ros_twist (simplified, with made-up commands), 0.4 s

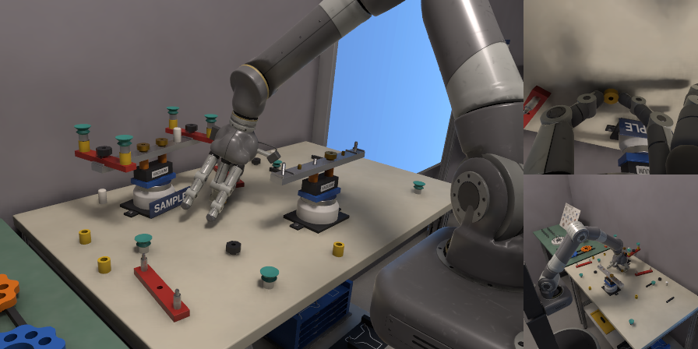R 642 7 26, 23 10 -97, -42 91 0, 22, tips 0 -23 177, 30 122 159, 0 22 179, -30 125 157. Base. Camera -74 634 428, 64 -68 -34, -71 -70 6

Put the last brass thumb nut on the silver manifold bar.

twist: {linear: {x: -0.009, y: -0.002, z: 0.027}, angular: {x: 0.02, y: 0.00, z: -0.07}}
gripper: {position: 0.006}
thumb: {thumb_x: 0.000, thumb_y: 0.026, thumb_z: -0.009}
index: {index_x: 0.000, index_y: -0.033, index_z: 0.027}
middle: {middle_x: 0.000, middle_y: -0.033, middle_z: -0.014}
ring: {ring_x: 0.000, ring_y: -0.028, ring_z: 0.022}
cmd_vel: {linear: {x: 0.000, y: 0.000}, angular: {z: 0.000}}
